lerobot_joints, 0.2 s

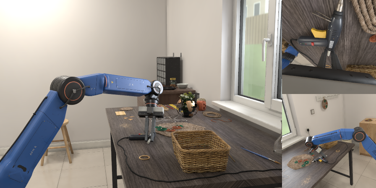R joints -29 33 68 -20 103 140, 952 202 23, -19 -48 -86, 93 -36 0, 17. Camera 682 -1133 462, 17 97 -15, 98 -18 -2
{"j1.pos": -28.9, "j2.pos": 32.8, "j3.pos": 68.0, "j4.pos": -19.9, "j5.pos": 103.2, "j6.pos": 139.6, "grip.pos": 13}

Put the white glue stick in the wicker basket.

{"j1.pos": -27.4, "j2.pos": 29.7, "j3.pos": 70.9, "j4.pos": -14.7, "j5.pos": 96.3, "j6.pos": 139.1, "grip.pos": 13}
